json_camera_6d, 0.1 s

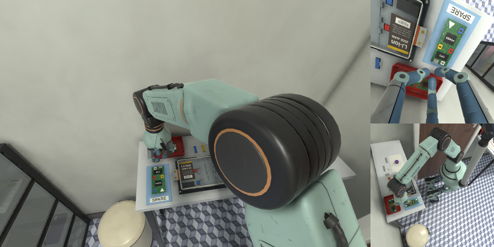R -95 122 639, 0 73 68, -100 0 0, 13, tips 0 -14 146, 12 7 147, -13 7 146. Base. Camera 1390, 0 -73 -68
{"arm": {"position": [-0.095, 0.122, 0.639], "rotation": [0.003, 0.679, -0.734, -1.000, 0.004, 0.000], "gripper": 0.013, "thumb": [0.000, -0.014, 0.146], "index": [0.012, 0.007, 0.147], "middle": [-0.013, 0.007, 0.146]}, "base": [0.000, 0.000, 0.000]}

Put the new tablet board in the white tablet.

{"arm": {"position": [-0.103, 0.130, 0.630], "rotation": [0.159, 0.670, -0.725, -0.987, 0.111, -0.114], "gripper": 0.013, "thumb": [0.000, -0.014, 0.146], "index": [0.012, 0.007, 0.147], "middle": [-0.012, 0.007, 0.147]}, "base": [0.000, 0.000, 0.000]}
